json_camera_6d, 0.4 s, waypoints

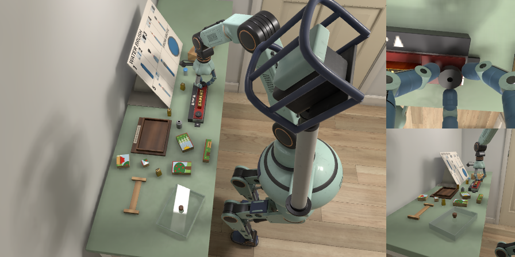R 45 -207 1594, 0 57 82, 53 -70 48, 29, tips 0 -22 147, 20 12 147, -19 10 146. Base. Camera 1243, 0 -57 -82
{"arm": {"position": [0.045, -0.207, 1.594], "rotation": [-0.850, -0.433, 0.301, 0.527, -0.701, 0.479], "gripper": 0.029, "thumb": [0.000, -0.022, 0.147], "index": [0.020, 0.012, 0.147], "middle": [-0.019, 0.010, 0.146]}, "base": [0.000, 0.000, 0.000]}

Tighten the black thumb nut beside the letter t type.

{"arm": {"position": [0.044, -0.207, 1.594], "rotation": [-0.921, 0.321, -0.221, -0.390, -0.755, 0.527], "gripper": 0.030, "thumb": [0.000, -0.023, 0.147], "index": [0.019, 0.012, 0.147], "middle": [-0.020, 0.011, 0.146]}, "base": [0.000, 0.000, 0.000]}
